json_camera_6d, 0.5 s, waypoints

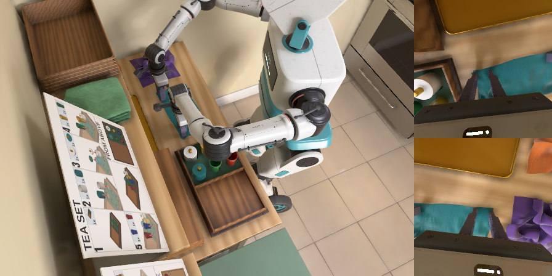R -208 -197 1496, -3 49 87, -40 -80 44, 34. L -107 -34 1405, -2 49 87, -36 -82 45, 33. Base. Camera 1230, 3 -49 -87
{"right": {"position": [-0.208, -0.197, 1.496], "rotation": [-0.915, 0.338, -0.220, -0.402, -0.802, 0.441], "gripper": 0.034}, "left": {"position": [-0.107, -0.034, 1.405], "rotation": [-0.933, 0.305, -0.192, -0.360, -0.816, 0.453], "gripper": 0.033}, "base": [0.000, 0.000, 0.000]}

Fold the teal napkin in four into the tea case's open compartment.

{"right": {"position": [-0.209, -0.194, 1.500], "rotation": [-0.912, 0.343, -0.224, -0.408, -0.800, 0.440], "gripper": 0.033}, "left": {"position": [-0.109, -0.031, 1.410], "rotation": [-0.934, 0.302, -0.192, -0.357, -0.817, 0.453], "gripper": 0.033}, "base": [0.000, 0.000, 0.000]}
